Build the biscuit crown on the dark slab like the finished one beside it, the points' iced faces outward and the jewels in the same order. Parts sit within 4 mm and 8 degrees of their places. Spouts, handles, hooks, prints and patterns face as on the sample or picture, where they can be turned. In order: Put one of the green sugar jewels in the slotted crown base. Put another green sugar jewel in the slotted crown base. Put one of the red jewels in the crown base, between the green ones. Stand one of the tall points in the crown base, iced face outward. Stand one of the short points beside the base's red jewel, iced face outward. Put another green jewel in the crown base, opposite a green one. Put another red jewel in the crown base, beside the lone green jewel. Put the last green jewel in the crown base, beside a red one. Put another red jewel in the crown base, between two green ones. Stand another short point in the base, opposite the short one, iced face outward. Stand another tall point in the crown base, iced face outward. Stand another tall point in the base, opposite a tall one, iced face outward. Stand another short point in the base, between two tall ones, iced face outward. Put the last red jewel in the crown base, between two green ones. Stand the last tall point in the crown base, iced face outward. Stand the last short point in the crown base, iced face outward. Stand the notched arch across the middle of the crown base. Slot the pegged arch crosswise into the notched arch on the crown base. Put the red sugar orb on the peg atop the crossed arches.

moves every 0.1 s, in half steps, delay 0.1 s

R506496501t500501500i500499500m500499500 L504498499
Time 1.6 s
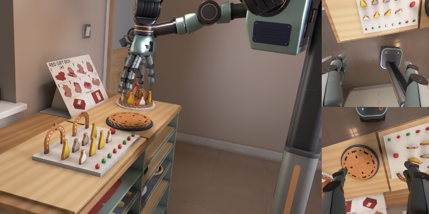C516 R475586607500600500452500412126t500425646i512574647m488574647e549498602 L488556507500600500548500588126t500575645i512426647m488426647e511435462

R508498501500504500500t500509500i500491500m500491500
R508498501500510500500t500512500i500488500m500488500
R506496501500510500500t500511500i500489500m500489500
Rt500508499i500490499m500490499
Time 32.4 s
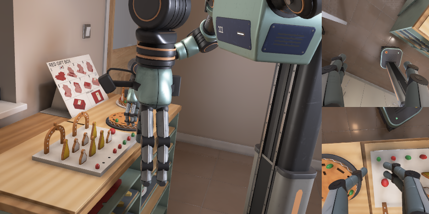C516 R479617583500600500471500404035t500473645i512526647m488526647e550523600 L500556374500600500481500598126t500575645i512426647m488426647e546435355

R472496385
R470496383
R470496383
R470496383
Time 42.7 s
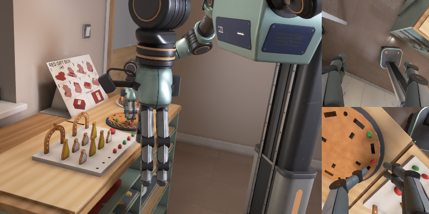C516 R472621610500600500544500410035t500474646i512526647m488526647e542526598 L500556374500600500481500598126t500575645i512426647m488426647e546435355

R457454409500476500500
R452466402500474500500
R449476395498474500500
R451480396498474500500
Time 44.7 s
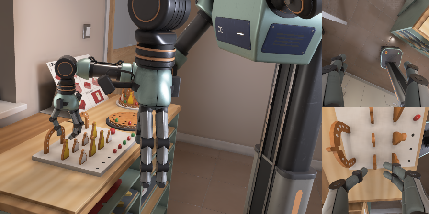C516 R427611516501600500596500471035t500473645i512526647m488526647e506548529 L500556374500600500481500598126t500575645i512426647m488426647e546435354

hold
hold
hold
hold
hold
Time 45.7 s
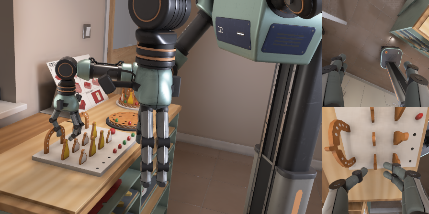C516 R427611517500600500596500471035t500473645i512526647m488526647e506548529 L500556374500600500481500598126t500575645i512426647m488426647e546435354

hold
R502510502t500505500i500495500m500495500
R502522502
R502540502t500505500i500495500m500495500
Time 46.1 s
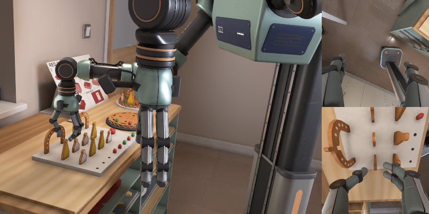C516 R427613517500600500596500471032t500475645i512524647m488524647e506548530 L500556374500600500481500598126t500575645i512426647m488426647e546435354

R500550500t500505500i500495500m500495500
R500550500t500505500i500495500m500495500
R500542500t500505500i500495500m500495500
R502528502t500505500i500495500m500495500
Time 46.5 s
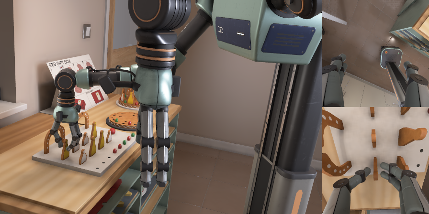C516 R426623517500600500596500471020t500481645i512518647m488518647e504547529 L500556374500600500481500598126t500575645i512426647m488426647e546435354

R504514501t500505500i500495500m500495500
Rt500505500i500495500m500495500
Rt500505500i500495500m500495500
Rt500505500i500495500m500495500
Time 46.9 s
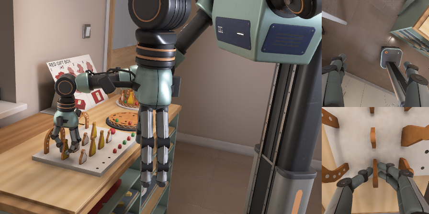C516 R427626517500600500596500471009t500487645i512513647m488513647e503546528 L500556374500600500481500598126t500575645i512426647m488426647e546435354

Rt500505500i500495500m500495500
Rt500502499i500498499m500498499
Rt500506496i500495497m500495497
R502492502t500511494i500492496m500492496
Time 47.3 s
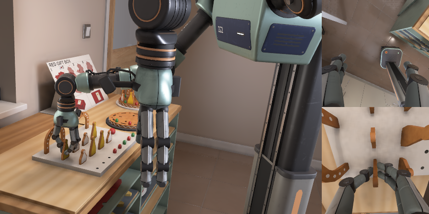C516 R427626517500600500596500471005t500489646i512511647m488511647e503546528 L500556374500600500481500598126t500575645i512426647m488426647e546435354

R502480502t500512494i500491496m500491496
R503456506500504500500t500511495
R506436509500506500500
R510418523500514500500
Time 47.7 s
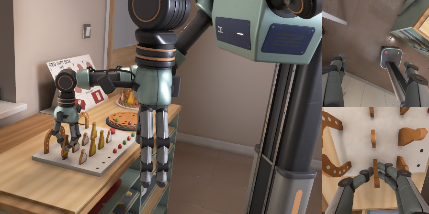C516 R427620517500600500595500470003t500490645i512510646m488510646e504547529 L500556374500600500481500598126t500575645i512426647m488426647e546435354

R516408536500524500500
R523406553500534500500
R526416563498538498500
R532438578498540498500
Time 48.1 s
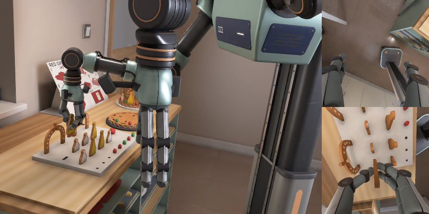C516 R430602525499600500588501453003t500490645i512510646m488510646e509550535 L500556374500600500481500598126t500575645i512426647m488426647e546435354

R536464589498540498500
R542482601500542498500
R543494605500540500500
R545500608500540500500
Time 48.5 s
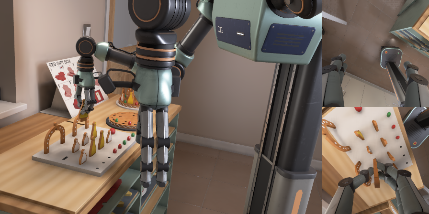C516 R438595543500600499571499429003t500490645i512510646m488510646e514550553 L500556374500600500481500598126t500575645i512426647m488426647e546435354

R545502608498540500500
R545502606498540498500
R545502606498540498500
R545500606498540500500
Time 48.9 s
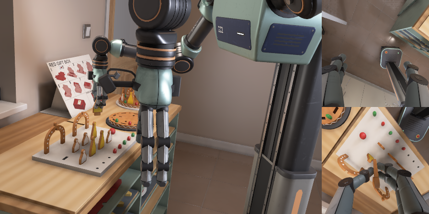C516 R446596565500600498548498412003t500490645i512510646m488510646e524543576 L500556374500600500481500598126t500575645i512426647m488426647e546435354

R545500608500542500500
R548500610500542498500
R547502606498540498500
R544508602498540500500
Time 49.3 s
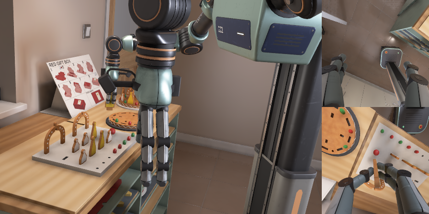C516 R456596588500600498520498402003t500490645i512510646m488510646e533527596 L500556374500600500481500598126t500575645i512426647m488426647e546435355

R539520593498540500500
R535542584500542498500
R532564572500540498500
R527578556500536500500
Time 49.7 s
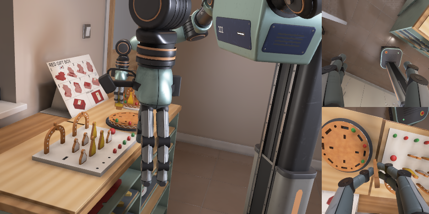C516 R463603607500600497491497400003t500490645i512510646m488510646e537514604 L500556374500600500481500598126t500575645i512426647m488426647e546435355

R521576545500532500500
R516560528500522500500
R510538515500512500500
R507518507
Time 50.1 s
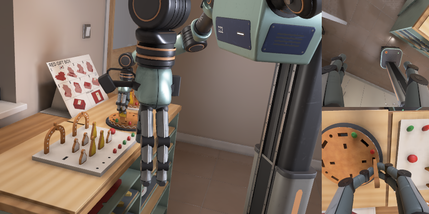C516 R466617615499600496472496404003t500490645i512510646m488510646e537524599 L500556374500600500481500598126t500575645i512426647m488426647e546435355

R502506502
hold
hold
hold
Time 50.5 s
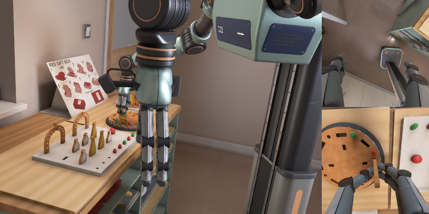C516 R467619615499600496471496404003t500490645i512510646m488510646e536527597 L500556374500600500481500598126t500575645i512426647m488426647e546435355

hold
hold
R504496497
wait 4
R502500500498500498500
R502502502495500497500
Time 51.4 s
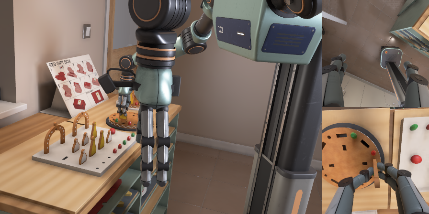C516 R467619615499600496471496404003t500490645i512510646m488510646e537526597 L500556374500600500481500598126t500575645i512426647m488426647e546435355

R504502499
R502502500498500498500
R502504500
R502506500
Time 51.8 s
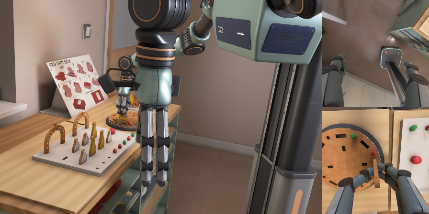C516 R467620615501600494471494405003t500490645i512510646m488510646e535527596 L500556374500600500481500598126t500575645i512426647m488426647e546435355

R504508499
R502508500
R502506500
R502508500
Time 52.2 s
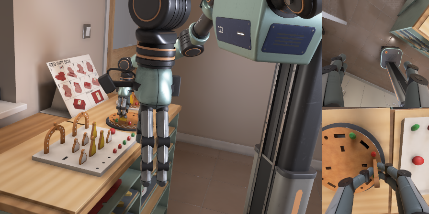C516 R467622616501600493471494405003t500490645i512510646m488510646e534529595 L500556374500600500481500598126t500575645i512426647m488426647e546435355

R504508499
hold
R502500498
hold
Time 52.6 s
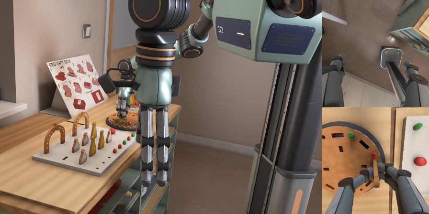C516 R467623615501600493471494405003t500490645i512510646m488510646e534530594 L500556374500600500481500598126t500575645i512426647m488426647e546435355

hold
R502498500
Rt500505498i500496498m500496498
R502500500t500501500i500499500m500499500
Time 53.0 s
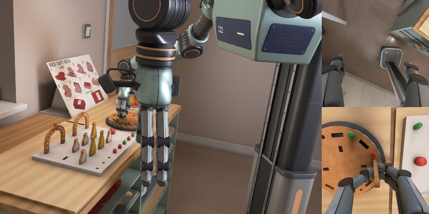C516 R467623615501600493471494405003t500490645i512510646m488510646e533530593 L500556374500600500481500598126t500575645i512426647m488426647e546435355

Rt500498500i500502500m500502500
Rt500497500i500503500m500503500
Rt500496500i500504500m500504500
Rt500492500i500508500m500508500
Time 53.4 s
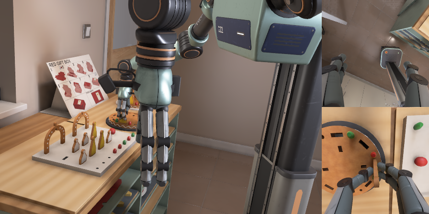C516 R467624615501600493471494405008t500487645i512512646m488512646e533531593 L500556374500600500481500598126t500575645i512426647m488426647e546435355

R502492500t500487500i500513500m500513500
R502482500
R502464498500498502500t500492500
R501442494500494502500
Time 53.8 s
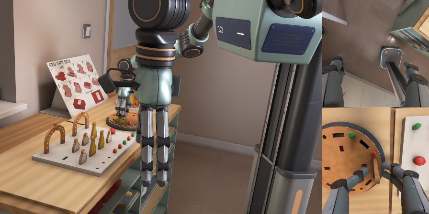C516 R467622615501600494471494405031t500475645i512524647m488524646e534530594 L500556374500600500481500598126t500575645i512426647m488426647e546435355

R499422482500488502500
R495408466500478502500
R492404449500468502500
R488412437500464500500
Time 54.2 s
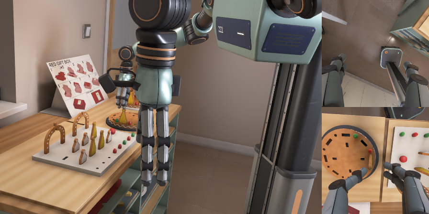C516 R466606611500600495482495402036t500473645i512526647m488526646e538517603 L500556375500600500481500598126t500575645i512426647m488426647e546435355

R486430421500460500500
R481458408500460502500
R480478396500458502500
R479492392500460502500
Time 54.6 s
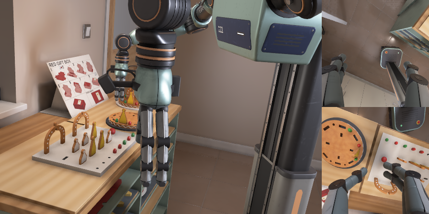C516 R462594594501600496510496401036t500473645i512526647m488526646e536507607 L500556374500600500481500598126t500575645i512426647m488426647e546435355

R476498388500460502500
R476500386500460502500
R476500384500458502500
R476500386502460502500
